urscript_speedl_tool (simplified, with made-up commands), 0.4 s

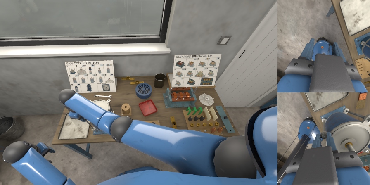R -337 695 330, 0 100 -1, 16 1 99, 21. L -498 729 124, -14 98 10, 58 0 81, 58. Base. Head -13 53. Camera 953, 0 80 60, 100 0 0

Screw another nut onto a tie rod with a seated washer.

right: speedl(in_tool([-0.001, -0.002, 0.000, -0.01, -0.01, -2.19]), a=5)
right: rq_move(198)
left: speedl(in_tool([0.000, 0.000, 0.000, 0.00, 0.00, 0.00]), a=5)
left: rq_move(99)
set_base([0.000, 0.000, 0.000])
set_head([0.00, 0.00])
